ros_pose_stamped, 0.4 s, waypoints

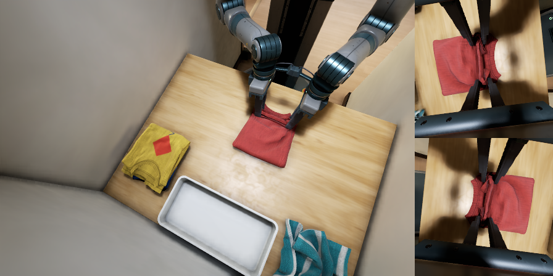R 401 -41 32, 30 9 -95, 95 -15 28, 24. L 420 81 32, 25 -18 -95, -95 14 -28, 24. Camera 789 -23 812, -27 -21 -94, -31 94 -12
right_pose: {position: {x: 0.4012, y: -0.0408, z: 0.0324}, orientation: {x: 0.744, y: 0.650, z: 0.143, w: 0.063}}
right_gripper: {position: 0.0238}
left_pose: {position: {x: 0.4199, y: 0.0814, z: 0.0324}, orientation: {x: -0.637, y: 0.754, z: -0.153, w: 0.040}}
left_gripper: {position: 0.0237}

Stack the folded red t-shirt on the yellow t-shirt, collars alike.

right_pose: {position: {x: 0.3758, y: -0.0368, z: 0.0320}, orientation: {x: 0.747, y: 0.650, z: 0.133, w: 0.049}}
left_pose: {position: {x: 0.3941, y: 0.0857, z: 0.0318}, orientation: {x: -0.640, y: 0.756, z: -0.139, w: 0.029}}
